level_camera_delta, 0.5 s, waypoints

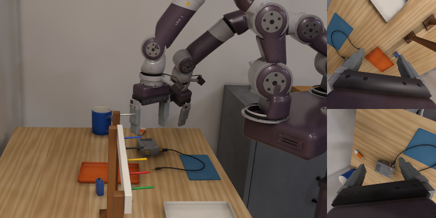R 65 509 1467, -10 94 32, 63 31 -71, 94. L -13 436 1147, 0 100 0, -73 0 -68, 94. Camera 652, 2 32 95, 100 -6 0

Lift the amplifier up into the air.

R457525488516426479500 L500500500
